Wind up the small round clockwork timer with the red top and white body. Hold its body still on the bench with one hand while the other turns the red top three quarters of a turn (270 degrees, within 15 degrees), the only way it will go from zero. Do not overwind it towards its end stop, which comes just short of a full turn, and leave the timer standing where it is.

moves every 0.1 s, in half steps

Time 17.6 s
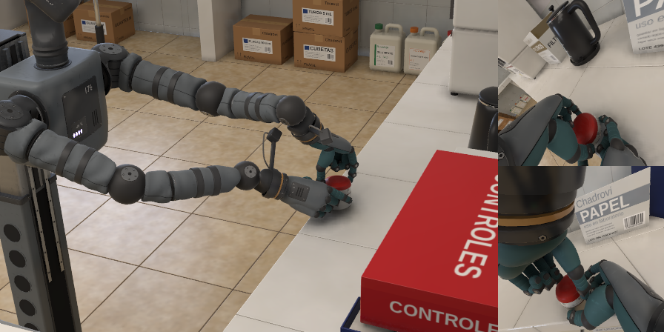C528 R537733648558554561574497433037t515511624i515581625m506545563r490543556l478542551e428701614 L538726651500600500411500454037t516489624i515418625m506456572r490460563l479461557e469687688

L496500500500558500500t501480497i502520497m500500497r500500497l501499497
L496500500500584500500t499481497m500500497
L494500501500600500500m500500497r500500497l500500498
L494498501500604500500m500500497l500500498
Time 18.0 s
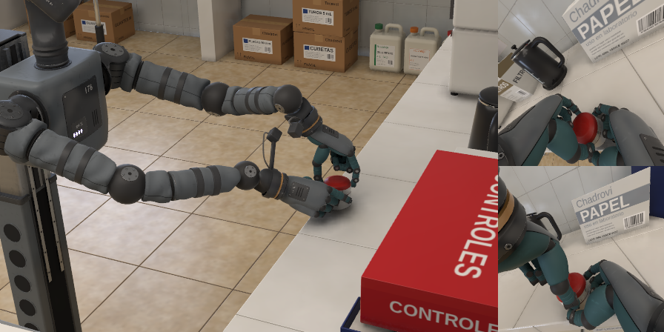C528 R537733649558554561574497433037t516511624i515580625m506545563r490543556l478542551e428701614 L538726651500600500401500517036t516487624i514417625m506456568r490460560l479460554e471694703

L495498499500602500500t499482498m500500497r500499497l500500498e507492543
L496500498500594500500
L496500500500586500500m500500497l500499498
L496500500500576500500
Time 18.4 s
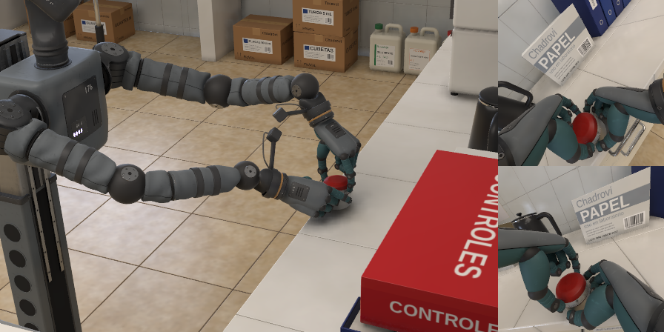C528 R537733649558554561574497433037t516511624i515580625m506545563r490543556l478542551e428701614 L539725651501600500435500576036t516488624i514417625m506456564r490459557l479460552e472692710

L495498499498564501500m500499498r499499499
L493498500498540501500
hold
Lt499482498r500499499l500499500
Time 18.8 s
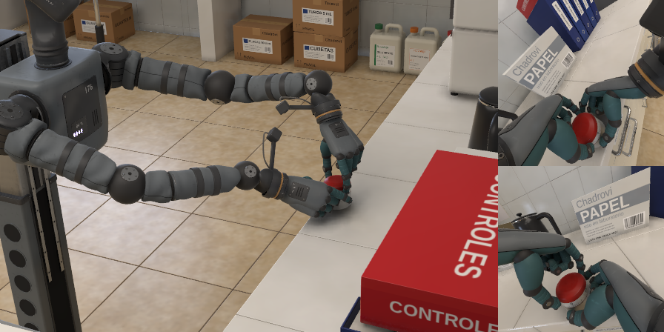C528 R537733649558554561574497433037t516511624i515580625m506545563r490543556l478542551e428701614 L539725651500600499455501589036t515488624i514417625m506455563r490458557l478459551e473688706

hold
Lt499485498i502518498
Lt500494500i501508500
Rt502527496i502476496 L493500500503498501500t501500500i500499500r500501500l500501500
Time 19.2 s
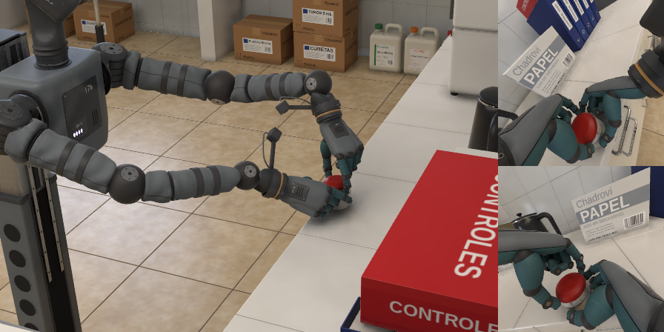C528 R537733649558554561574497433037t516511624i515580625m506545563r490543556l478542551e428701614 L539725651500600499455501589037t515488624i514417625m506455563r490458556l478458551e473688706

Rt501511499i501490499 L494496501t501501500i500499500
R493498500502500499500t500499500i500501500 L494492501500496500500t500502500i500499500
R493498500t500499500e505490501 L494478501499486498500t500503500i500499500
R493498500500500500500t500499500i500501500e507486500 L493464500499476498500i500499500
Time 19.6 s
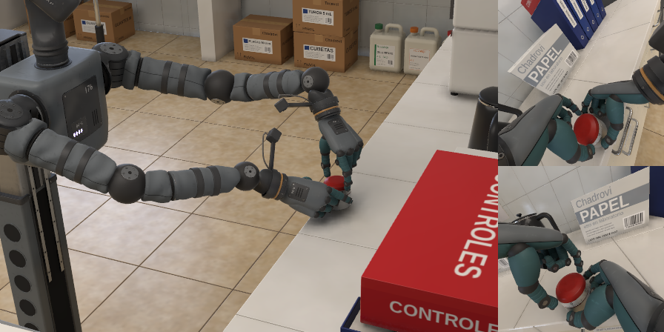C528 R537733649558554561574497433041t515508624i515582625m506545563r490543556l478542551e428700613 L538722651500600500448500585041t515491624i514414625m506455563r490459556l478459551e473688707

R490494495t500498500i500502500 L491450501500468500500t500508500i500493500m500501504r500500503l501501502
R484492489t500496500i500504500m500500501 L486442504500464500500t500502500i501499500m500500506r500501503l501501505
R473484474t500492500i500510500m500499505r500498504l500499501 L478440506500464500500t500506500i501495500m500500506r500501507l501501505
R458478462t500492500i500510500m500498507r500499504l501498505e480496435 L471446510500464500500t500505500i501496500m500500506e503486521
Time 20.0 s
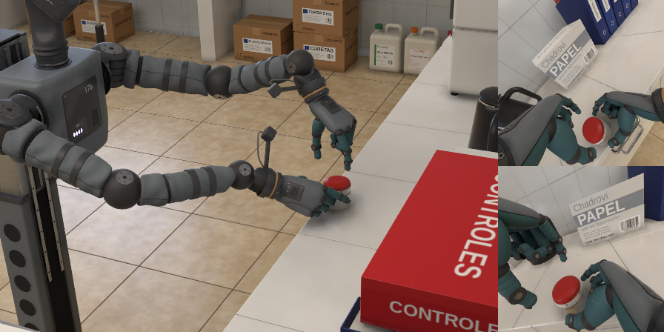C528 R534730645558554561574497432049t515503625i515590625m506544566r490542558l478541551e426700607 L535710652500600500427500569049t515496625i515409625m506456569r490460562l479461556e473687711

R449472451t500495500m500498508r500498507l500499504 L466456513500462500500m500501505
R445466447i500502500m500500506l501499506 L461464517500462500500i500498500r500500502l500500502
R452468454r500499505 L464476514501466502500m500500502r500500502
R463474466r500500502l501499504 L469486511501470502500r500500502l500500502
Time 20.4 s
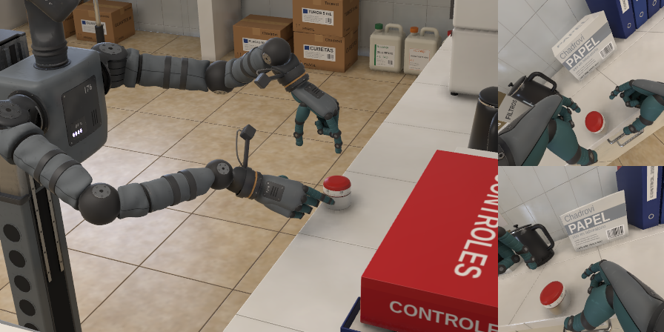C528 R523724634558554561574497432055t515499625i515594625m506544573r490540565l479539558e418698590 L528703656501600500411500546053t515500625i515406625m506456574r490460565l478461558e473686717

R480484482m500500501r500500502l500500502 L481492507498482501500
R491494494l500500501 Lr500500501l501500501
hold
hold
